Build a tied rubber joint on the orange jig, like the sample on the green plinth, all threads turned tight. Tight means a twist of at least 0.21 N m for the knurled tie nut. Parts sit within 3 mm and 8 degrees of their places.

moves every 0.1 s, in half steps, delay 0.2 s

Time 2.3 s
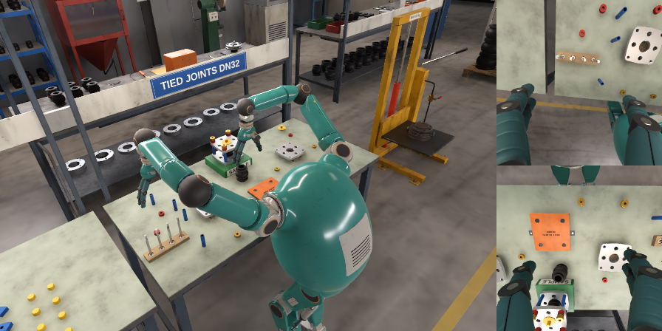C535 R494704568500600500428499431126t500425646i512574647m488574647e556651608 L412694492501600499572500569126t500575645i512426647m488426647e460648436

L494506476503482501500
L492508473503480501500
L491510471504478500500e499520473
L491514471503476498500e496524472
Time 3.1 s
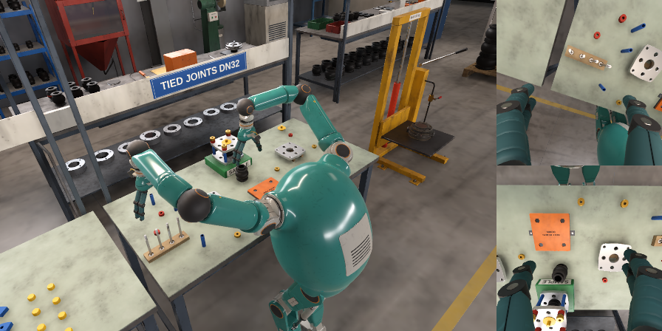C535 R494704568499600500428499431126t500425646i512574647m488574647e556651608 L409698482501600505550495587126t500575645i512426647m488426647e460655427

L495536487503472494500e486536478
L493536492502472495500e483538482
L496538500501474493500e480538488
L498540508501476493500e478538494
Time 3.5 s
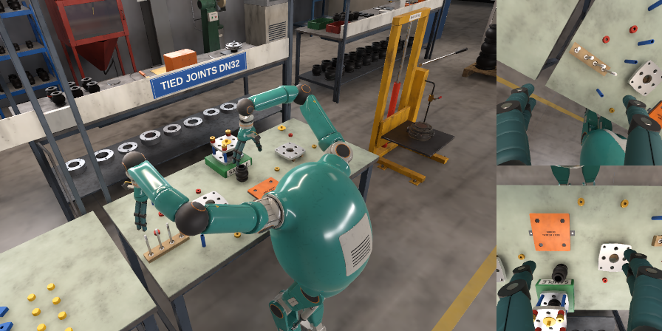C535 R494704568500600500428499431126t500425646i512574647m488574647e556651608 L407705478503600509530491595126t500575645i512426647m488426647e458662421

L501538513501476493500e477534496
L502536520499478494500e477532499
L502534524499480494500e474528507
L503532530497482495500e475526512
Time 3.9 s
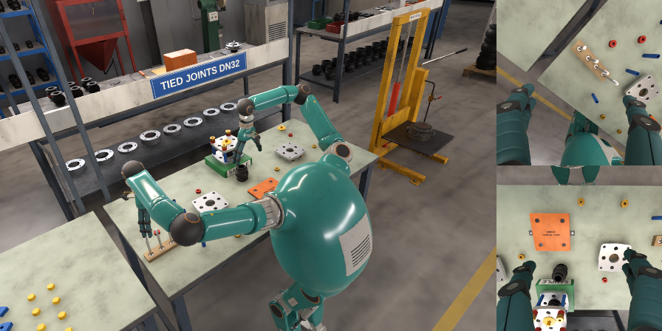C535 R494704568500600500428499431126t500425646i512574647m488574647e556651608 L407713479506599510511489599126t500575645i512426647m488426647e453670419

L505526534496484497500e476524514
L507522533496484500500e476518515
L507518533496486500500e478512519
L508514535496488500500
